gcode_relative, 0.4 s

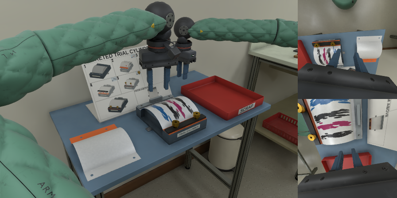R 819 -331 185, -1 0 -100, 100 0 -1, 26. L 656 -59 276, 0 0 -100, 38 92 0, 41. Base. Camera 150 355 597, 70 -52 -49, -60 -80 -2

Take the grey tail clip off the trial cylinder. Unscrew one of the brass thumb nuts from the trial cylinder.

T1 G91 G1 X53.3 Y71.3 Z-20.0 A0.1 B-0.1 C-3.9 S25.9
T2 G91 G1 X11.3 Y-66.2 Z-64.1 A-0.2 B-0.2 C-20.3 S41.0
